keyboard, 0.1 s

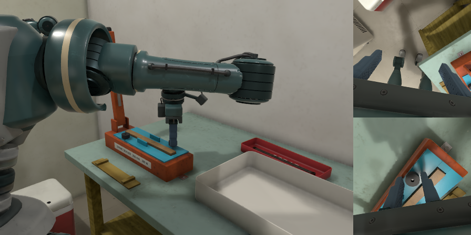R -9 381 843, 0 100 0, 5 0 -100, 33. L -423 270 1050, 0 100 0, 99 0 -12, 110. Base. Camera 462, 0 34 94, 100 0 0

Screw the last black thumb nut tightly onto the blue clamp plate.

R> x22
